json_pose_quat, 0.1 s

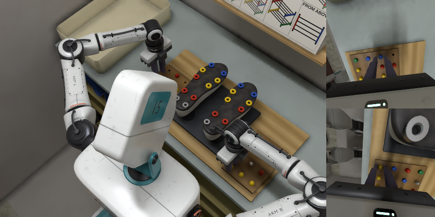R 363 -108 44, 0 0 -100, 100 -7 0, 25. L 500 365 64, 0 0 -100, 100 -6 0, 25. Base. Camera -129 -357 1344, 34 40 -85, 66 -75 -8
{"right": {"position": [0.363, -0.108, 0.044], "rotation": [0.002, 0.730, 0.683, -0.001], "gripper": 0.025}, "left": {"position": [0.500, 0.365, 0.064], "rotation": [0.002, 0.728, 0.686, -0.001], "gripper": 0.025}, "base": [0.000, 0.000, 0.000]}

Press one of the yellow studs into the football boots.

{"right": {"position": [0.363, -0.108, 0.040]}, "left": {"position": [0.499, 0.364, 0.064]}}
